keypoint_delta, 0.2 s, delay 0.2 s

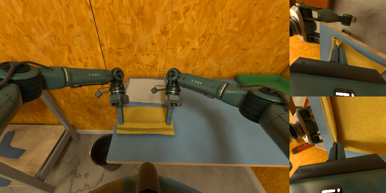R 105 414 310, -15 72 -67, 2 68 73, 4. L -105 414 314, 13 73 -67, 2 67 74, 4. Base. Camera 1245, 0 65 76, 100 0 0

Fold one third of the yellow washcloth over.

R500498494501511510500504505 L500499495500500503500507509 B500500500
